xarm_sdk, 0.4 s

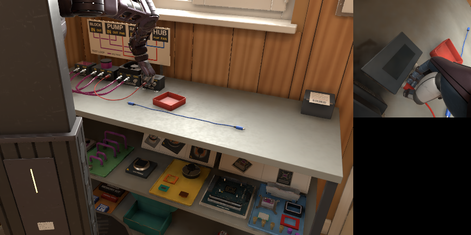R 515 -316 41, 14 32 -94, -49 -80 -35, 9, tips 12 28 104, 18 49 105, 5 49 105, -8 36 47, -19 35 43. Base. Camera -860 -329 592, 87 -9 -48, -10 -100 2
arm.set_servo_cartesian([515.1, -315.7, 40.5, -159.7, 2.7, -30.6])
arm.set_gripper_position(90)
arm.move_thumb(11.6, 28.0, 104.2)
arm.move_index(17.7, 49.0, 104.8)
arm.move_middle(5.5, 49.2, 105.3)
arm.move_ring(-8.1, 35.9, 46.6)
arm.move_little(-18.7, 34.7, 42.6)
base.move(0.0, 0.0, 0.0)

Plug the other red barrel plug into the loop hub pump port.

arm.set_servo_cartesian([516.3, -315.7, 40.6, -159.7, 2.6, -30.6])
arm.set_gripper_position(276)
arm.move_thumb(12.1, 19.9, 104.3)
arm.move_index(18.4, 59.3, 104.8)
arm.move_middle(5.7, 58.3, 105.4)
arm.move_ring(-8.1, 34.9, 49.6)
arm.move_little(-17.7, 33.7, 45.6)
base.move(-0.2, 0.1, 0.0)
